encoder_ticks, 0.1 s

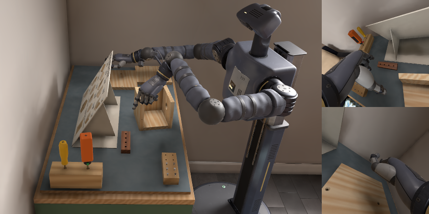R joints -21 62 21 100 26 -32 42, 527 -602 72, 47 -19 -86, 80 -32 51, 0, tips 54 89 71, 21 93 126, 4 93 125, -13 94 121, -29 89 109. L joints 94 9 -80 98 57 -104 104, 531 -49 212, 4 -13 -99, -94 -34 0, 71, tips 15 12 123, 16 -105 124, 6 -43 74, -10 -40 67, -21 -39 60. Torso joints 691. Base. Camera 1013 1213 1093, -34 -76 -55, -93 36 8
1813,2757,2290,3180,2340,1683,2529,0,54,89,71,21,93,126,4,93,125,-13,94,121,-29,89,109,3114,2155,1136,3167,2696,870,3234,71,15,12,123,16,-105,124,6,-43,74,-10,-40,67,-21,-39,60,691,0,0,2048

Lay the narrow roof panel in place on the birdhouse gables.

1865,2767,2235,3173,2337,1680,2533,0,53,89,71,21,93,126,4,94,125,-13,94,121,-29,89,110,3113,2150,1135,3163,2695,870,3235,71,15,12,123,16,-106,124,6,-43,74,-10,-40,66,-21,-39,60,691,0,0,2031
